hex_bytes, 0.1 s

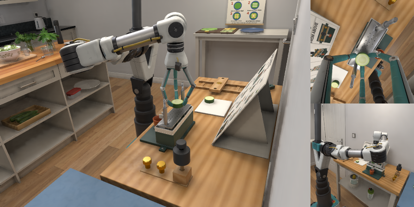R 56 408 822, 0 100 0, -87 0 49, 42, tips 0 -27 199, 24 14 199, -24 14 199. Base. Camera 539, -3 44 89, 100 8 0

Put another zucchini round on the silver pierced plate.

8047ED821800800800D7B8007E580F81281280F7E7802814800800800
